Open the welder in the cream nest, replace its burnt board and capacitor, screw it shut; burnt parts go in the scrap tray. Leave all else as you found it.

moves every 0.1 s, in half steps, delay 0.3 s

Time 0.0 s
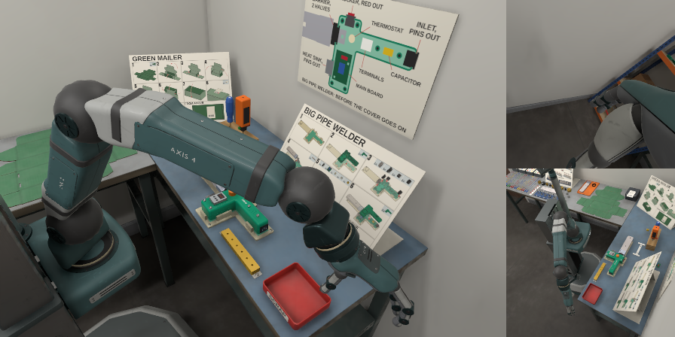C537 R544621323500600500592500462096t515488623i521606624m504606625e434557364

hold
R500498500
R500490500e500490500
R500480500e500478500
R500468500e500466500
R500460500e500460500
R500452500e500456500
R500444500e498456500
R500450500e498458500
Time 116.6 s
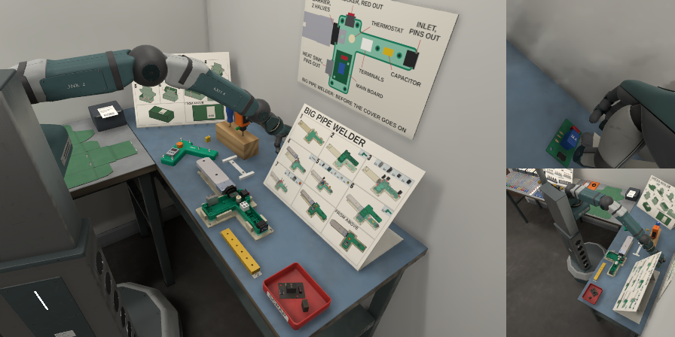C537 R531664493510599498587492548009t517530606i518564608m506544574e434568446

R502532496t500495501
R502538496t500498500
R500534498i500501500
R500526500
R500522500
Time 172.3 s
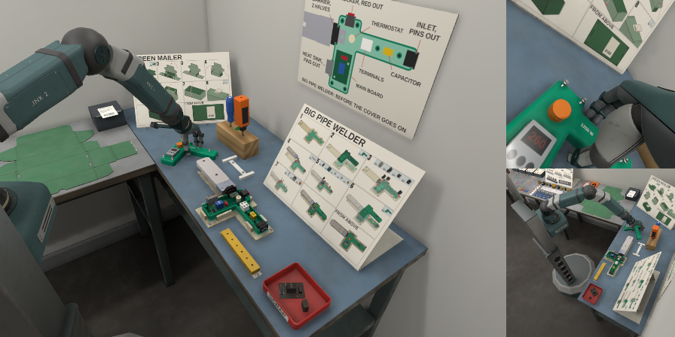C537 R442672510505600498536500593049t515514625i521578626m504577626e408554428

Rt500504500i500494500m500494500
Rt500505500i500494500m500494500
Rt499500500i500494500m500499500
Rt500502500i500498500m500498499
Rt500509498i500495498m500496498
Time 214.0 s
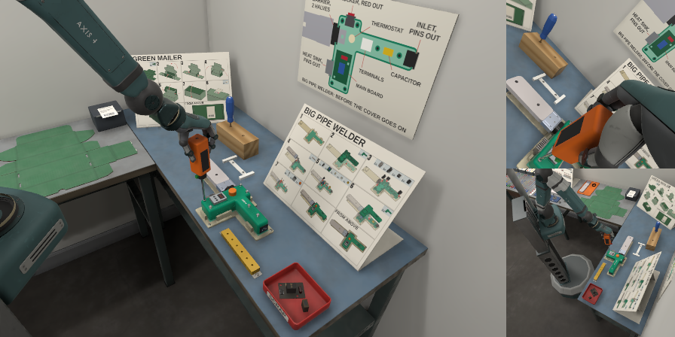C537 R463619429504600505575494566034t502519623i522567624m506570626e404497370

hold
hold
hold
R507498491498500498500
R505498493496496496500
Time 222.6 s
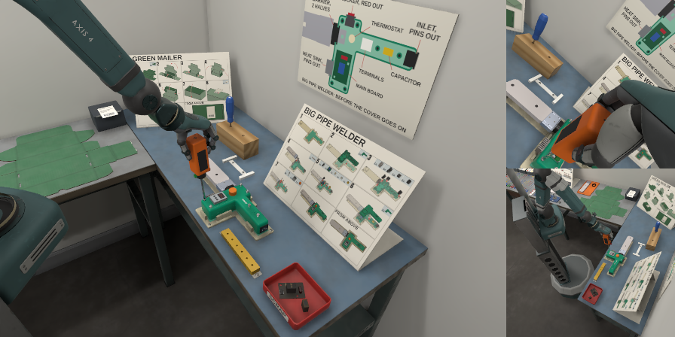C537 R463618428501600507579494561036t511518624i521569625m504570625e403496369

R506496495498500498500
R505496493498498498500
R503496494498498498500
R504496496498498498500
R504496496498498498500
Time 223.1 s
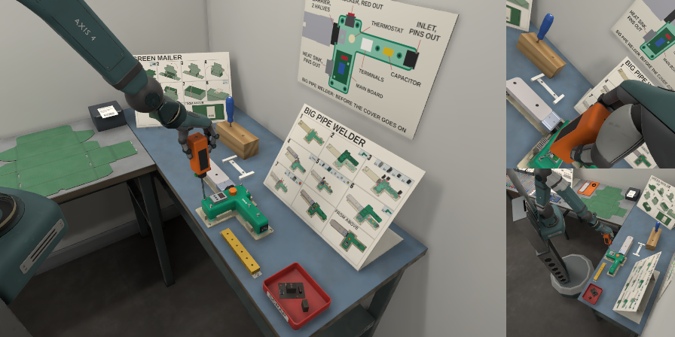C537 R463618429503600505576495565036t513518624i521569625m504569625e403497369

R505496493498498498500
R505496493498498498500
R504496496500498498500
R504496496500498498500
R504496496500498498500
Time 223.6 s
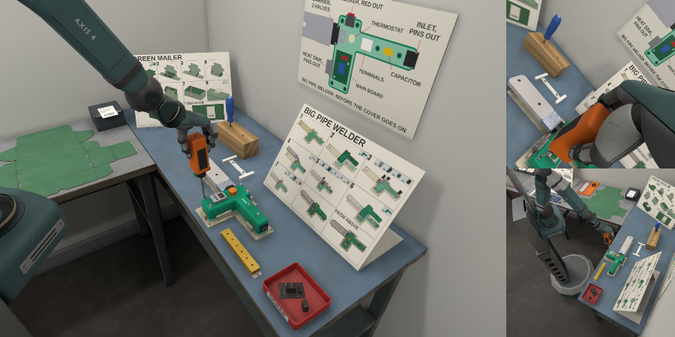C537 R463618429505600502572495569035t516518625i521569625m503568625e403497369

R504496496498498498500
R503496494498498496500
R503496494500498496500
R504496496500498496500t511537486m501486494
R504496496498498498500
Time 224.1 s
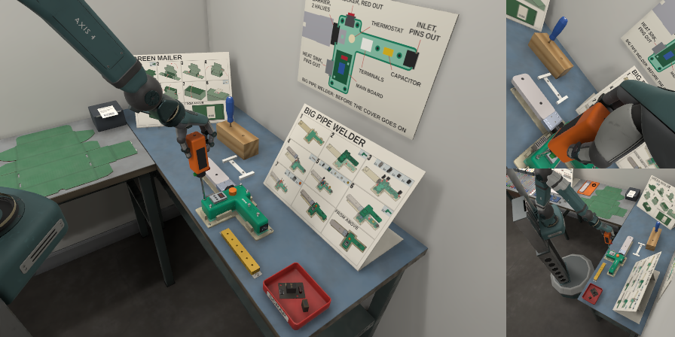C537 R462618430507600499568495573035t519518625i521569625m503568625e402497370

R502496496498498498500
R502496496500498496500t509536487
R502496496500496496500
R502496496498498496500t507536488i499480494
R499496492500500498500
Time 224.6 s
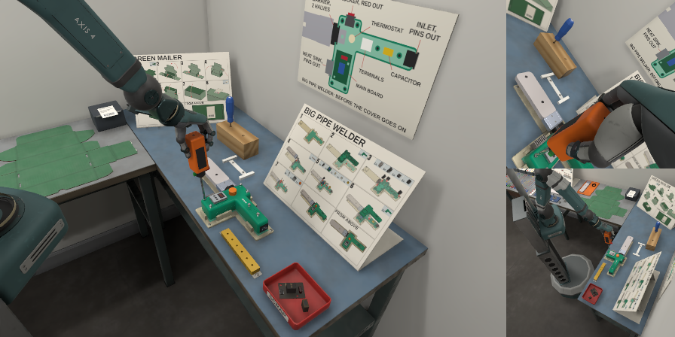C537 R462618430510599498564495576035t521519624i520570625m504568625e402497370

R497496488
R497494490t505535488
hold
Rt504535488
R503494494500502500500
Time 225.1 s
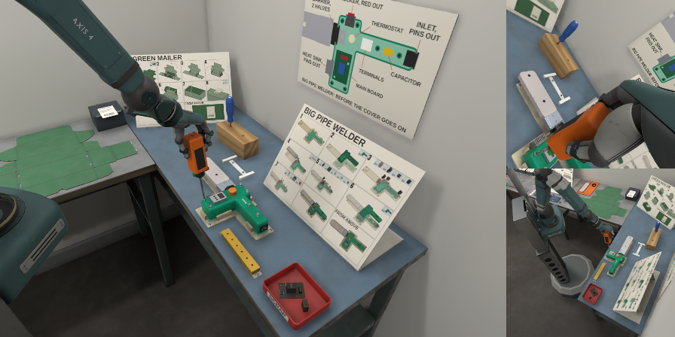C537 R461618429512599497562495579035t521519624i520571625m504568625e402496370

Rt503535488
R504494496
R504496500500500500500t502535488
R506496503498498498500
R504496502498496496500
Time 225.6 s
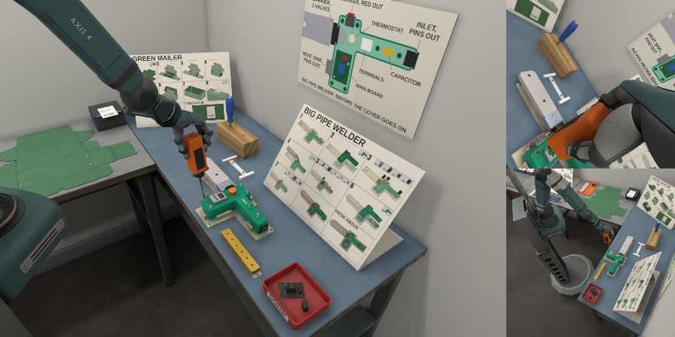C537 R461618429513599497562495579035t521519624i519571625m504568625e401496369

R502496500498494496500t501535488
R498498500498494496500
R498496500498496496500t499535488i501480494
R498496500500496496500
R498498498498494496500
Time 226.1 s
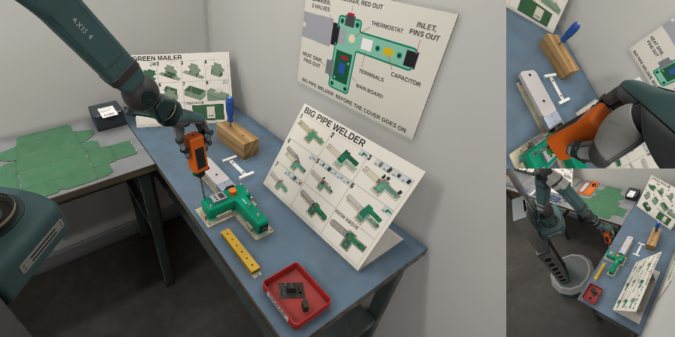C537 R462618430514599496559495581035t521519624i519571625m503567625e402496370

R496500500498494496500t498535488
R496500500498494496500
R496498500498494496500
R496498500
R494498497500498498500t498535488m501485494
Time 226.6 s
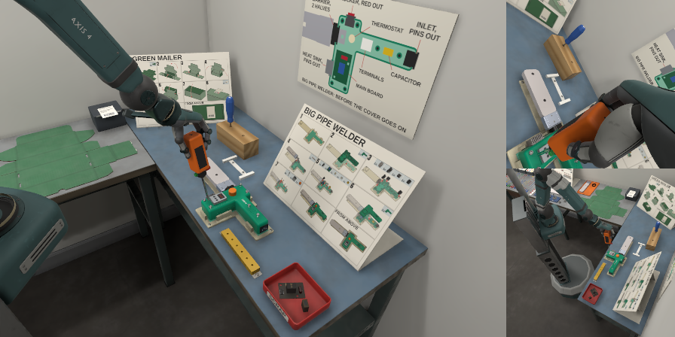C537 R461618430518598495555495583035t519519624i520571625m503568625e401496370

R493498495
R495498494
R498498498
hold
hold
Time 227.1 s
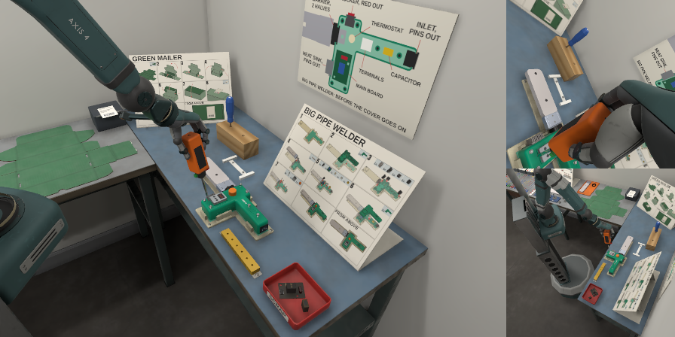C537 R460618429520598495552494585035t516519624i520571625m503569625e401496369

R502478498500502502500
R507462493500506504500
R515466486505514506500
R522482482507522509500
R528492477509526511500
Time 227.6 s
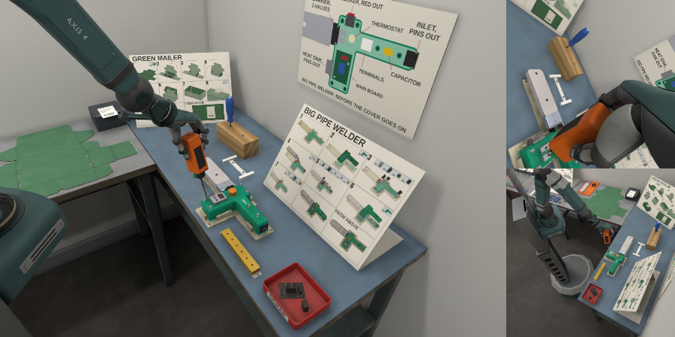C537 R460616429519598494553494585035t515519624i520570625m503569625e399495367

R530496475509526511500
R527496473509526509500
R525496473507524509500
R520496478507520507500
R515498484505514506500
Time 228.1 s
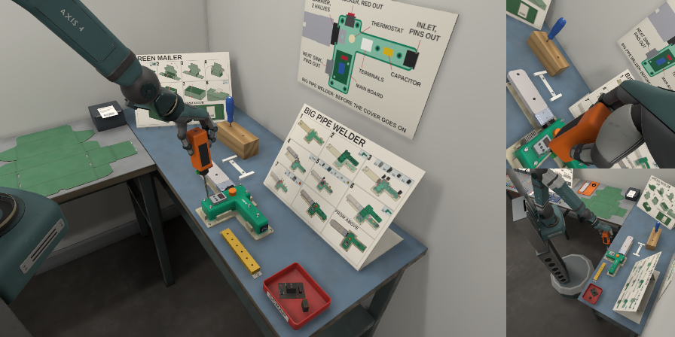C537 R465612425511599498568494573035t515519624i520570625m503569625e399494365

R509498491
R506498495500502500500
hold
hold
R500510498500502500500t500535489
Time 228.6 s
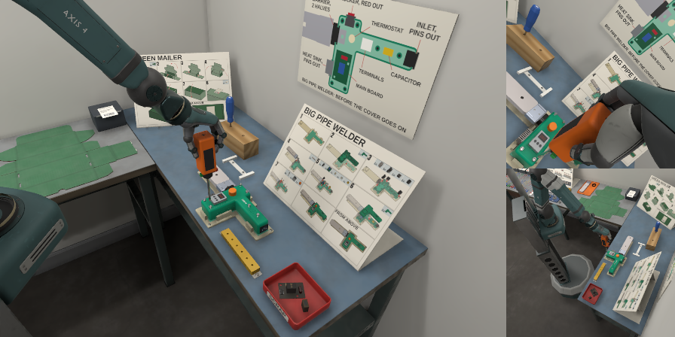C537 R469612421505600502578495562035t514519624i520570625m503569625e400495364

R500522500
R500524500
R500516500500502500500
R498512500
R500512500
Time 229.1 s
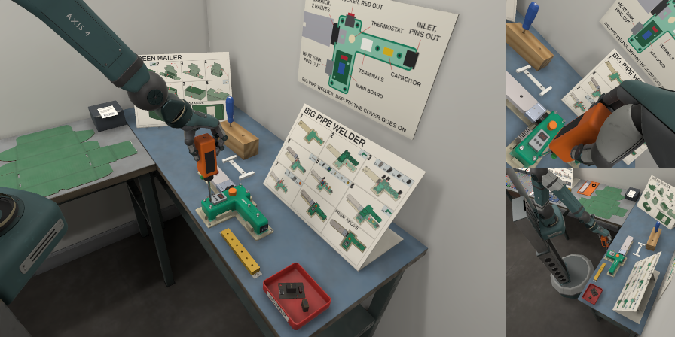C537 R469615420504600502579495561036t513519624i520570625m503569625e402495365

R500508500500500500500t505536489i499482495
hold
hold
hold
hold
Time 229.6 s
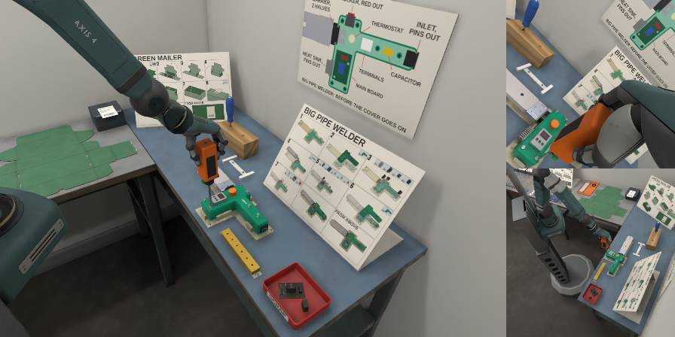C537 R470617420505600502579495561035t511519624i520569625m503569625e404496367

hold
hold
Rt506535489
hold
hold
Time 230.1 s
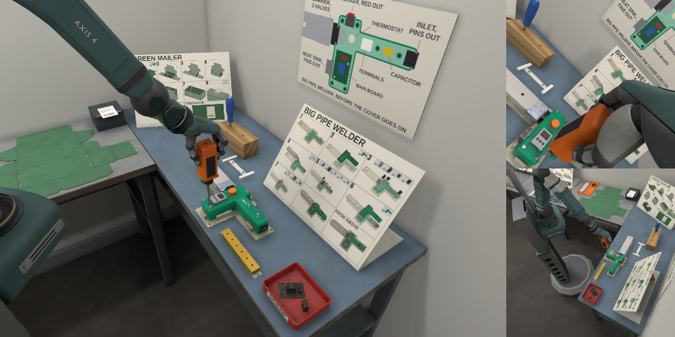C537 R470617421504600502579495561035t511519624i519570625m503569625e404496367

R498502498
R498498498
R500498500
hold
hold
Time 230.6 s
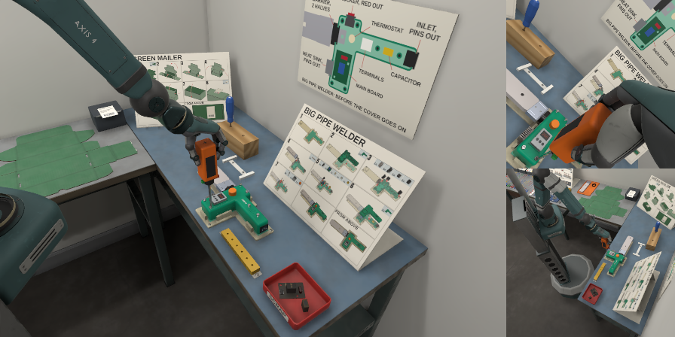C537 R469617420504600502579495561036t513519624i519570625m503569625e404496367

hold
R500496500
R500492500
R496490496
R493490495
R493494495
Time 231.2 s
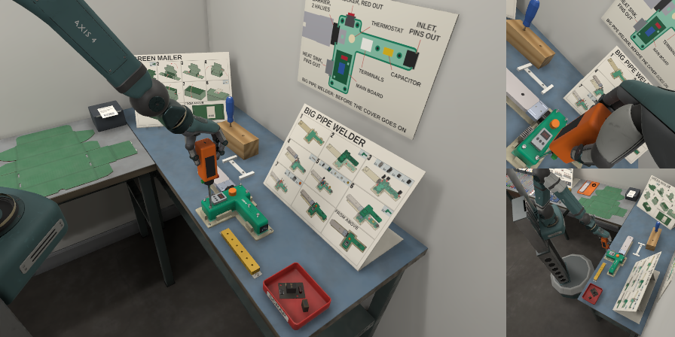C537 R469617420504600502579495561036t513519624i519570625m503569625e404496366

hold
hold
hold
R504482504
R507470507502502502500
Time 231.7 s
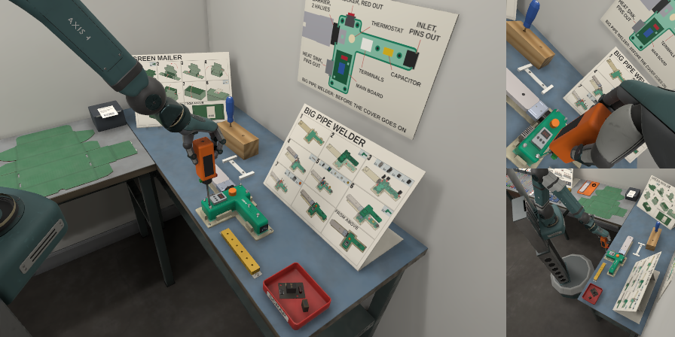C537 R468616420504600502579495561036t513519624i519570625m503569625e402495365

R507476505t505536489
R502490502
hold
hold
R498510500
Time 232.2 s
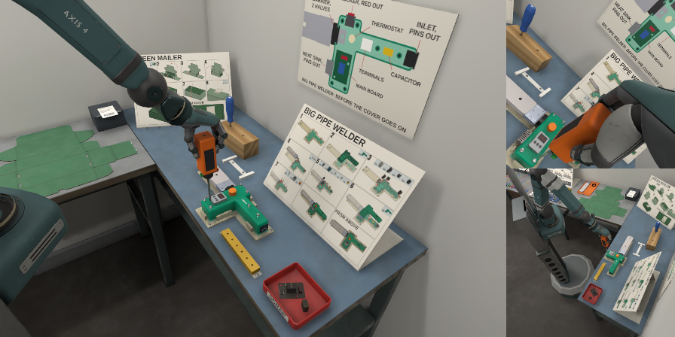C537 R469612421504600503580495560036t514519624i519570625m503569625e400495364

R496522500
R498524500
R500518500
R500514500
R500512500
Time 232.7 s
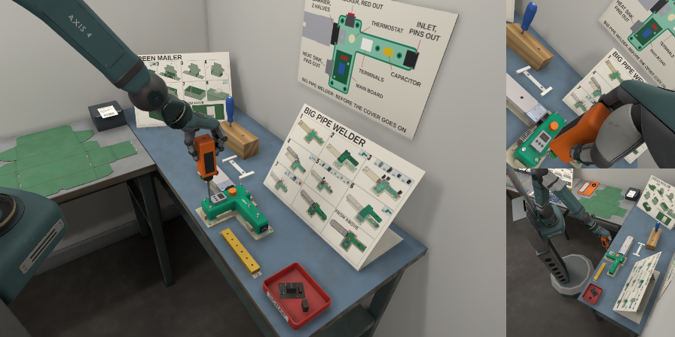C537 R469615421503600503580495560035t515519624i519570625m503569625e402495365

R500506500
hold
hold
Rt502535488
hold
R498508500
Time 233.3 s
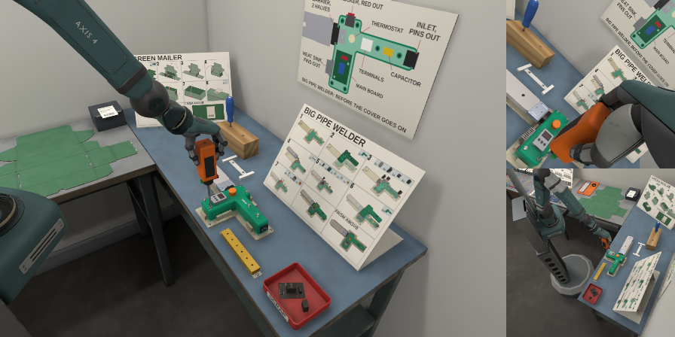C537 R469618421504600503580495560035t515519624i519570625m503569625e404496367

R498512498
R498514498
hold
R498514500
hold
R498514500
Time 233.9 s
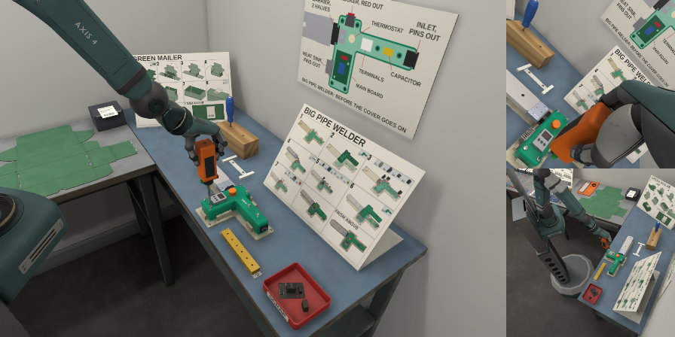C537 R469618421504600503580495560035t514519624i519570625m503569625e405496367

hold
R498516498
hold
hold
R498516500t504535489i501480494m501486496
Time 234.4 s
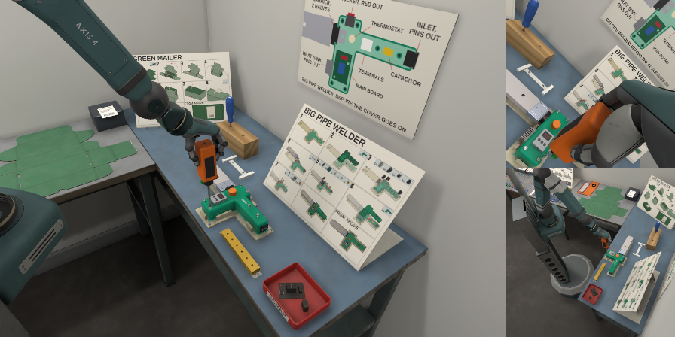C537 R469618421504600503580495560035t514519624i519570625m503569625e405497367

hold
hold
hold
hold
hold
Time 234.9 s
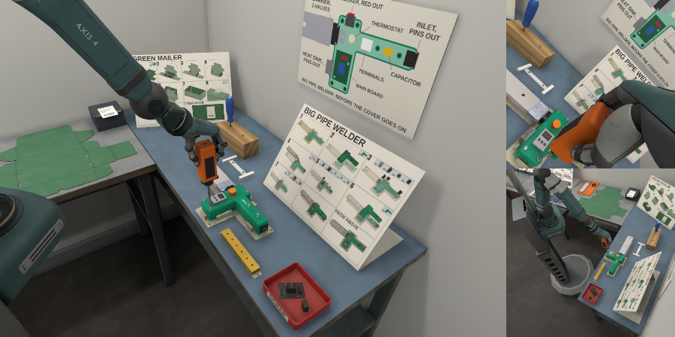C537 R469619421504600503580495560035t514519624i520570625m503569625e405497368

R498512500
hold
R498510500
R498508500
hold
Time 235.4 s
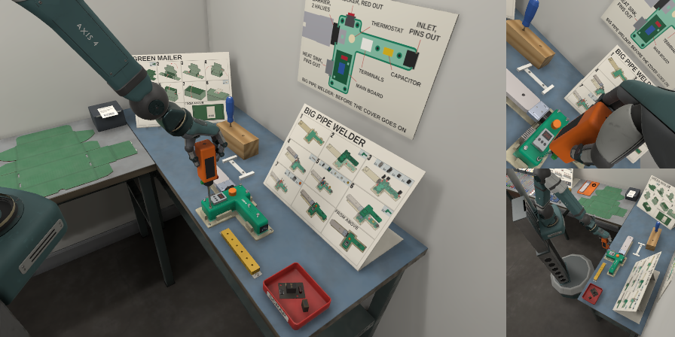C537 R469619421504600503580495560035t514519624i521570625m504569626e405497368

R500506500
hold
hold
hold
hold
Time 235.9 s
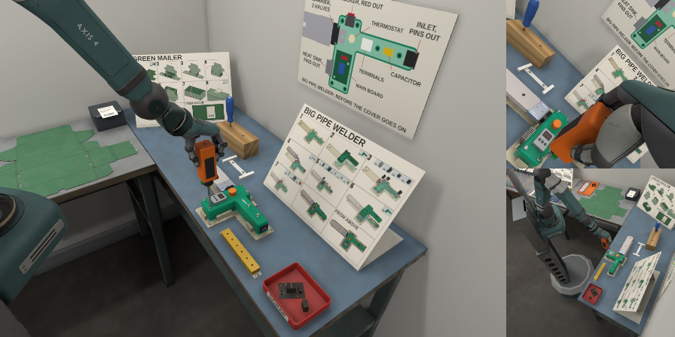C537 R469619421504600503580495560035t514519624i521570625m504569626e405497368

Rt505535489m501485495
hold
hold
hold
hold
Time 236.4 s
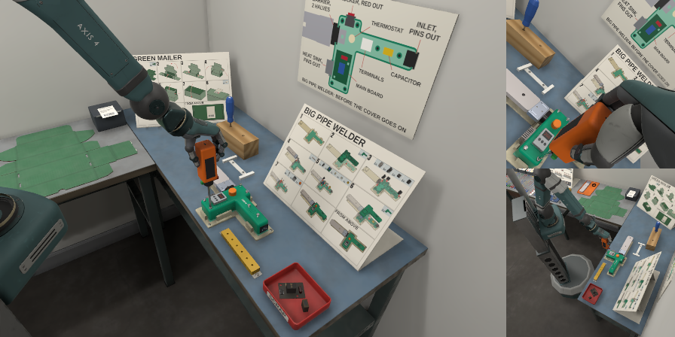C537 R469619421504600503580495560035t514519624i521570625m504569626e405497368

hold
hold
Rt511535489m500483494
hold
Rt516535489m500482493
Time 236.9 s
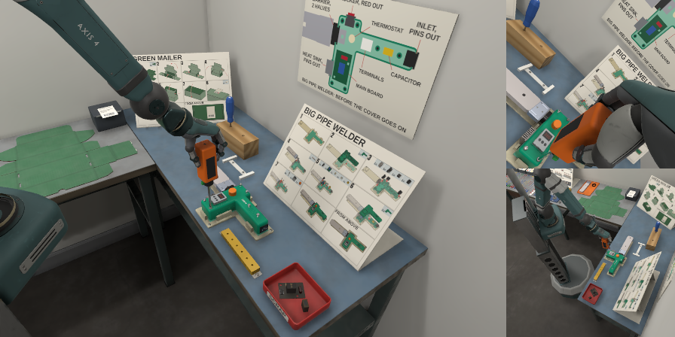C537 R469619421504600503580495560035t510519624i521569625m504570626e405497368

hold
Rt518536489
hold
Rt520536488
R503502494
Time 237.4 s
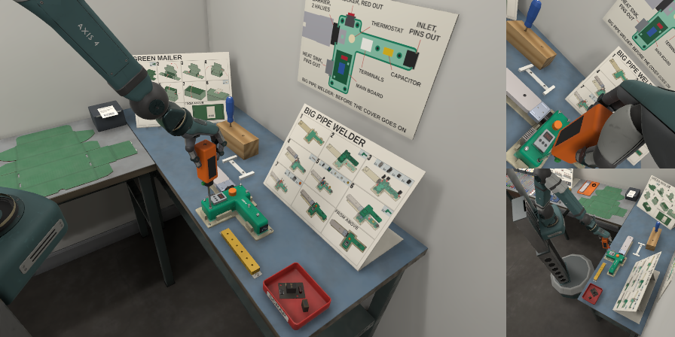C537 R469619422504600503579495561035t506519623i521568625m505571626e405497368

R503500494
Rt520537488
R503500494
hold
hold
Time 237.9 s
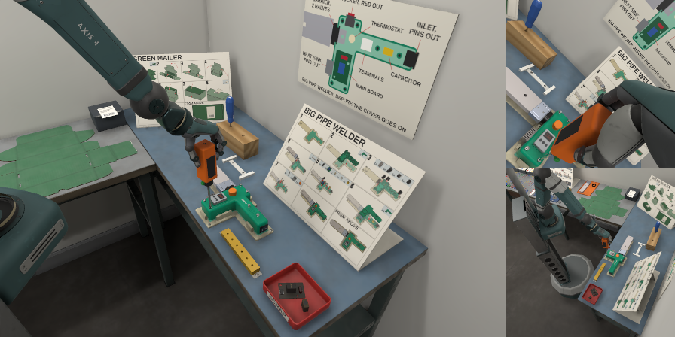C537 R469619422504600503579495561035t509519624i522568625m505570626e405497368

hold
R502498496498498500500
R500498498496494496500
R500498500496492496500t511537487m500486495
R498498502496492496500
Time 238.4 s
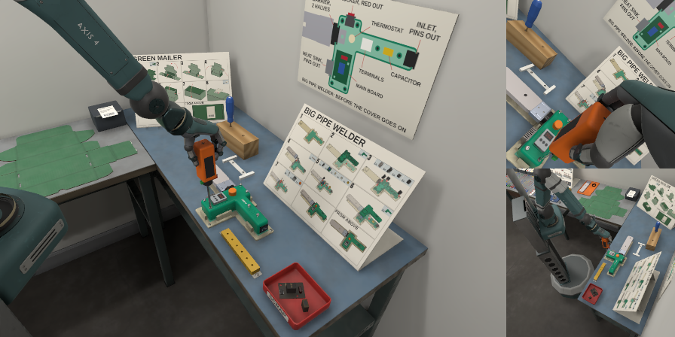C537 R469619422504600503579495561035t515518624i521569625m505569625e405497368

R498498502495490494500t505537488
R496496502495490494500t502537488
R496496502495490494500
R496496502495490494500t500536488
R498496502496494496500t498536488i499479493
